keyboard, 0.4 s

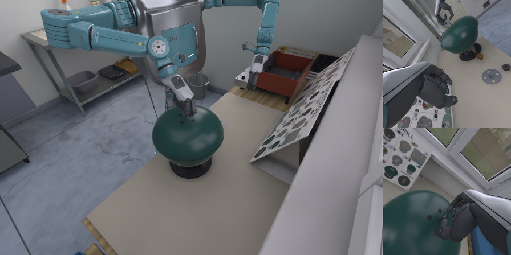R -42 425 526, 0 100 0, 58 0 -82, 12, tips 17 28 107, 18 66 108, 6 44 74. L 257 490 790, -4 99 -9, 33 10 94, 30, tips 15 -24 125, 24 -69 126, 6 -69 125. Base. Camera 1492, -4 68 73, 100 5 0

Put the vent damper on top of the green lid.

R> d37 r4 w47 q7 z8 thumb 0 -3 0 index 0 3 0 L> x1
